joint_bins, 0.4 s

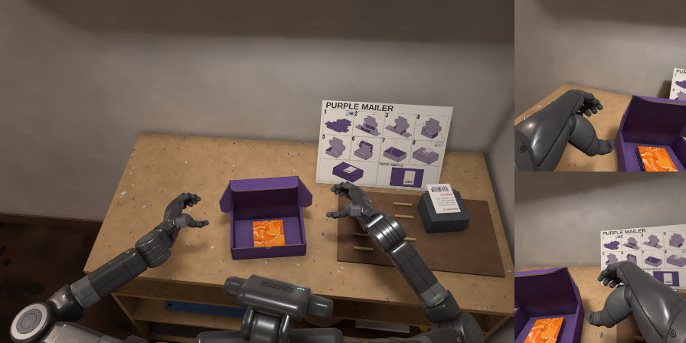R joints 30 47 -16 123 42 -60 71, 520 -196 200, 37 64 -67, 93 -30 22, 63, tips 15 8 125, 21 86 125, 4 85 125, -13 86 122, -27 85 110. L joints 64 70 -65 128 30 -47 109, 507 195 199, 41 -61 -67, -90 -37 -21, 62, tips 15 -8 124, 21 -85 125, 4 -85 125, -12 -86 122, -28 -88 109. Torso joints 275. Base. Camera -202 -14 1241, 63 3 -77, -1 -100 -5

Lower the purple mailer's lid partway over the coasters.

149 141 113 104 172 146 57 167 128 128 128 128 128 128 128 128 128 128 128 128 128 128 128 149 130 114 105 180 159 37 164 128 128 128 128 128 128 128 128 128 128 128 128 128 128 127 128 128 128 128
